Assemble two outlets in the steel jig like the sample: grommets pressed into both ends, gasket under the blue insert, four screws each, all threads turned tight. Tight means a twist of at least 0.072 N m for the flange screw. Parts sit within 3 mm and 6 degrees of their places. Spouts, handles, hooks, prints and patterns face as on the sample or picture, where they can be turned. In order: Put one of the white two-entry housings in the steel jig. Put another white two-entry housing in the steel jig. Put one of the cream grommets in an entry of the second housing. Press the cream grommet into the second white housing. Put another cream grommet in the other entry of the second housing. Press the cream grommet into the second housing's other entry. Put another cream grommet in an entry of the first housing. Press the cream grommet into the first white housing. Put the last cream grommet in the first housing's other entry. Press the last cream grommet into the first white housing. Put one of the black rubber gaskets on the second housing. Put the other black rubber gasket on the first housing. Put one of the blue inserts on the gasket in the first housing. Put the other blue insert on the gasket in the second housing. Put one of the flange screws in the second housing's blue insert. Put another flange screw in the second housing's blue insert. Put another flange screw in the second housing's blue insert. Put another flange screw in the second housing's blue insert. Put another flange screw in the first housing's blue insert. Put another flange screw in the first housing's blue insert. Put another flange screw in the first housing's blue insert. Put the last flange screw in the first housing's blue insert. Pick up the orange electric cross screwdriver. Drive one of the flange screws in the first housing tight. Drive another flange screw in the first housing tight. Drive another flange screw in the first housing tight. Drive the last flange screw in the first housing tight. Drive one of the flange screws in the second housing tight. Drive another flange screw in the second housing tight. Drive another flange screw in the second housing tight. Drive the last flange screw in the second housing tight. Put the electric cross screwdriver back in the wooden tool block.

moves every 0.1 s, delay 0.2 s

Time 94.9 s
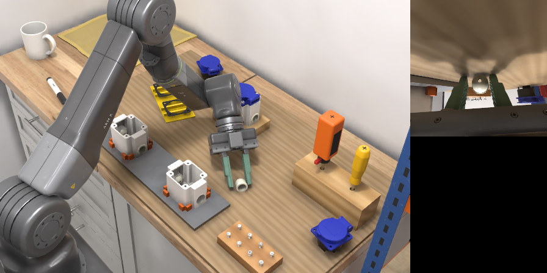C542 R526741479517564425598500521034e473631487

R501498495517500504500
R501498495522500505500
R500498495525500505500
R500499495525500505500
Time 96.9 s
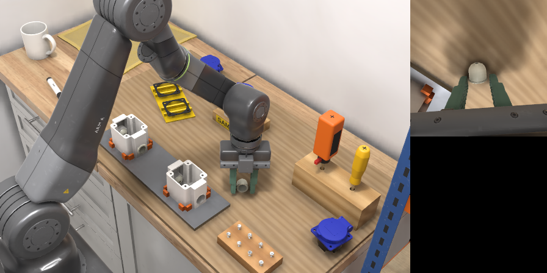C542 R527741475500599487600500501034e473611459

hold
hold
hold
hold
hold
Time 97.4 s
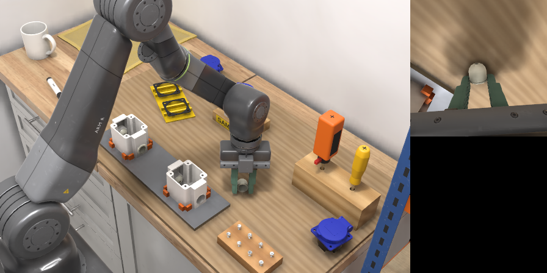C542 R527741475500599487600500501027e474611460

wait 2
R498486498501498500500
R495473495501495500500
R488463487502487501500
R481461480504479502500
R476463475505473502500
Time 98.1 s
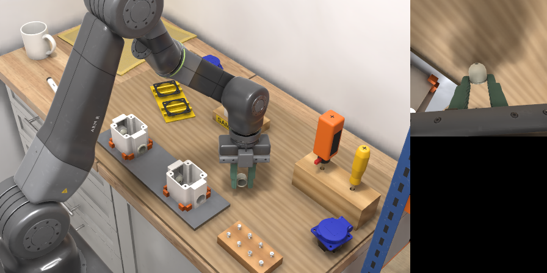C542 R525734473501599488600500507027e470607457

R474469472505471502500
R474480472504470502500
R475495474504472502500
R482520481503479501500
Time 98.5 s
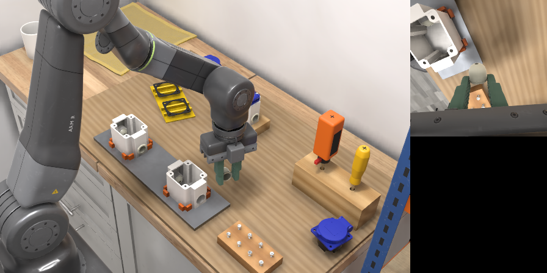C542 R517720464501600495592501540027e456597442

R490540489502488501500
R496543496501495501500
R498533499
R499517499
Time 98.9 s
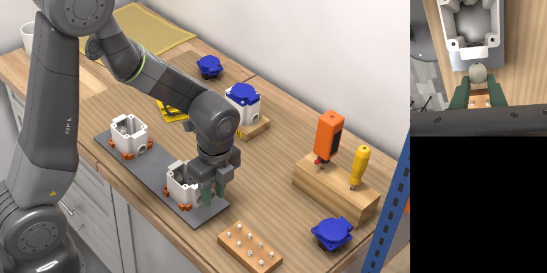C542 R509730456500600500575500567027e455596439

R499505500
hold
hold
R497500503
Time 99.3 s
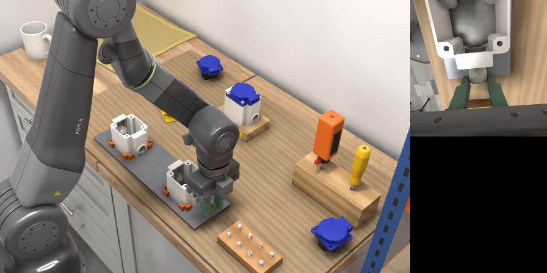C542 R509736456500600500574500567027e462599444

R494501506499500499500
R493501507
R493500506
R494499506
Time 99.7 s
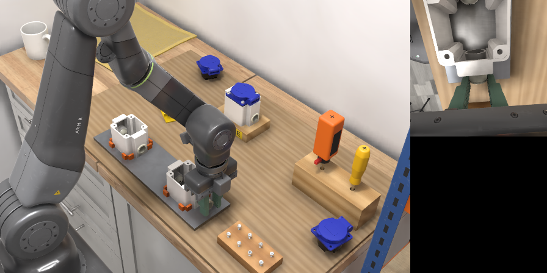C542 R507737458500600499574500567027e461599444

R494499506
R494499505
R494500505
hold
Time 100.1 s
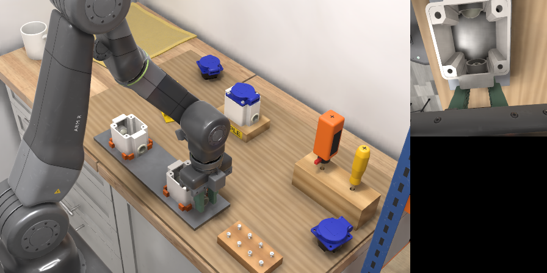C542 R505737460501600499575500567027e459599446

hold
hold
R499499500500500500510
hold
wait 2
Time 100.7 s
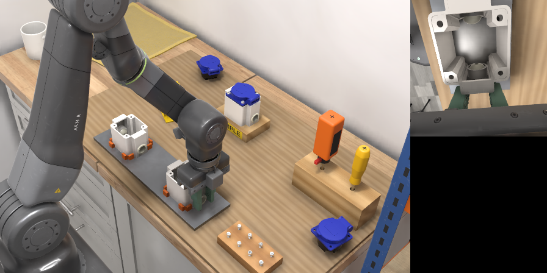C542 R504737461500600499574500567027e458599446

hold
hold
R501501497
R504503494501500501500
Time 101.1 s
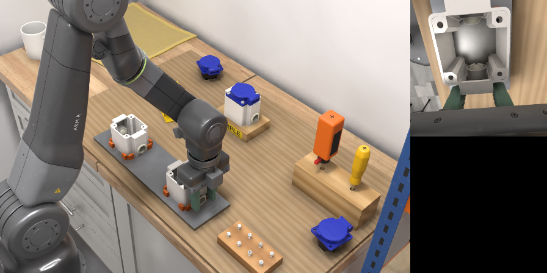C542 R504736461500600499574500567037e458599446

R505504494502500501477
R503502497
hold
hold
